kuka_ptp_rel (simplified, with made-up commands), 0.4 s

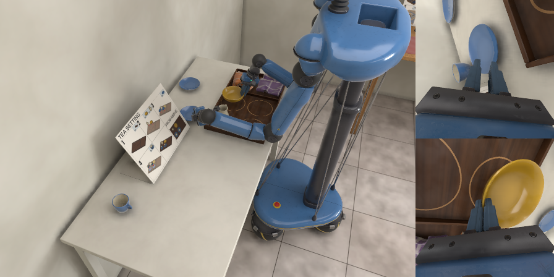R joints -13 -6 128 5 -103 75, 427 -116 75, 29 16 -94, 82 47 33, 6. L joints 9 9 96 42 -72 35, 609 156 67, 56 -55 -62, -44 43 -79, 19. Torso joints 651. Base. Camera 6 1406 1306, 28 -64 -72, -93 -38 -2

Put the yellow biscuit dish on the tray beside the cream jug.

R: PTP_REL {A1 0.01, A2 -0.49, A3 -0.22, A4 0.16, A5 0.95, A6 -0.08}
R: GRIP(0.0)
L: PTP_REL {A1 -0.13, A2 0.03, A3 -0.72, A4 0.09, A5 0.61, A6 -0.39}
